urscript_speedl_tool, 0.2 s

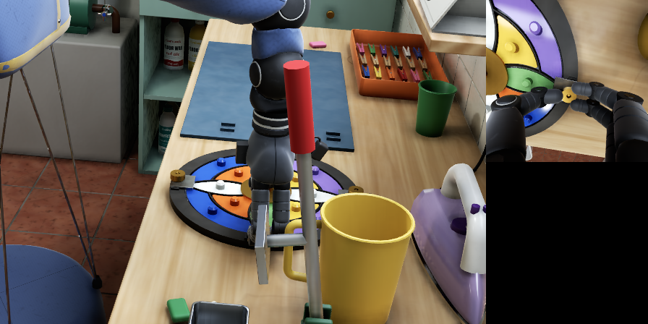R 74 658 1040, -1 100 0, 10 0 -99, 12, tips 0 -18 157, 15 16 158, -15 16 158. Base. Camera 1522, 3 46 89, 100 -7 0

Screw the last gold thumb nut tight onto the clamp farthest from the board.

speedl(in_tool([0.003, 0.001, -0.002, 0.01, 0.00, 1.22]), a=5)
rq_move(255)
set_thumb([0.000, 0.006, 0.002])
set_index([0.000, -0.009, 0.003])
set_middle([0.000, -0.010, 0.004])
set_base([0.000, 0.000, 0.00])
